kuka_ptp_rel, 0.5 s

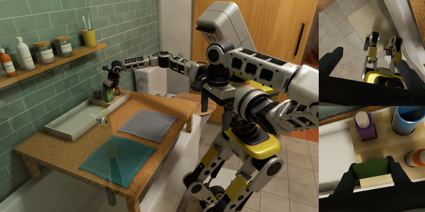R joints 108 71 -116 63 -101 62 43, 514 -639 107, 34 -36 -87, -73 -68 0, 58. L joints 154 49 -107 121 -39 98 -111, 260 175 315, 0 0 -100, 0 -100 0, 110. Torso joints 309. Base. Camera 614 664 689, -29 -83 -49, -94 35 -4

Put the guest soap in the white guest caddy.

R: PTP_REL {A1 -1.84, A2 -0.50, A3 -4.26, A4 -0.27, A5 1.84, A6 -5.45, A7 1.07}
R: GRIP(49.6)
L: PTP_REL {A1 -0.03, A2 0.03, A3 -0.02, A4 0.07, A5 -0.04, A6 -0.05, A7 0.01}
